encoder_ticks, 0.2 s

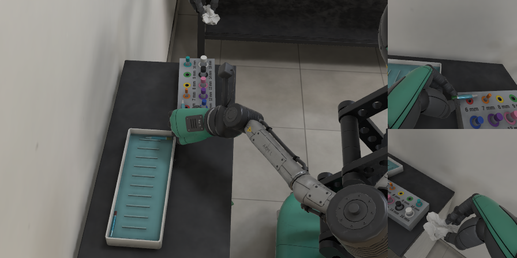R joints 105 72 -117 103 -75 32 -168, 507 -246 118, -10 36 -93, 96 28 1, 8, tips 12 30 125, 24 53 126, 6 52 128, -10 43 56, -22 41 51. L joints 54 53 -77 110 20 -37 114, 518 69 51, 17 -68 -71, -96 -28 4, 0, tips 15 -38 124, 16 -57 125, 7 -45 63, -10 -43 56, -22 -42 51. Torso joints 307. Base. Camera 385 897 960, 9 -65 -75, -99 -13 0
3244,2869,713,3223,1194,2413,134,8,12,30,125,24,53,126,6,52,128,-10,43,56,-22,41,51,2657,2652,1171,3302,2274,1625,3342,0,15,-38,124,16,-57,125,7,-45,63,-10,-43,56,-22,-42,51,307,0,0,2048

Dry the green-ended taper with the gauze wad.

3244,2870,713,3223,1194,2413,134,0,17,49,120,22,44,123,6,40,122,-10,43,57,-21,42,51,2656,2651,1171,3300,2273,1627,3341,0,16,-52,120,18,-43,120,7,-45,62,-11,-43,56,-22,-42,50,307,0,0,2048
